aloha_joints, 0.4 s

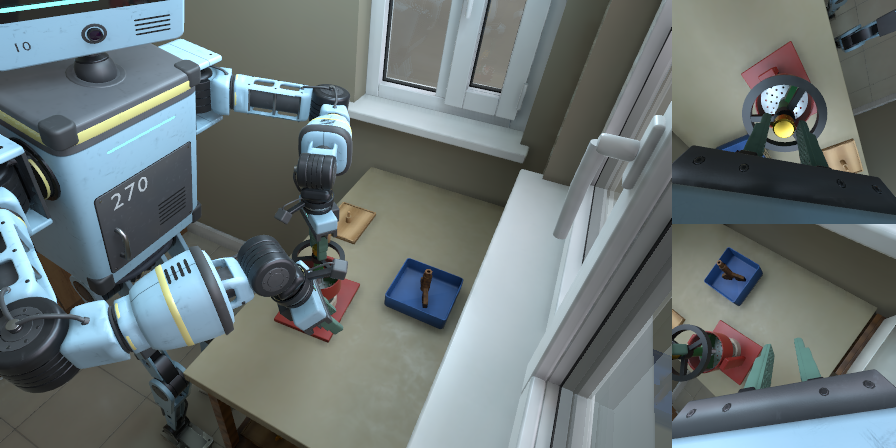R joints 93 29 -80 88 -103 64 13, 580 -63 237, 33 40 -86, 73 -69 -4, 30. L joints 93 33 -85 105 -98 92 -58, 443 126 194, 1 0 -100, -77 63 -1, 36. Torso joints 496. Base. Camera 808 -501 877, -35 68 -64, 88 47 2
[1.631, 0.577, -1.477, 1.829, -1.706, 1.605, -1.015, 0.33, 1.626, 0.513, -1.398, 1.541, -1.792, 1.116, 0.222, 0.27, 0.496, 0.000, 0.000, 0.000]

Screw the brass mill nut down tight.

[1.608, 0.577, -1.448, 1.833, -1.722, 1.623, -0.107, 0.33, 1.626, 0.513, -1.397, 1.542, -1.792, 1.116, 0.223, 0.27, 0.496, 0.000, 0.000, 0.000]
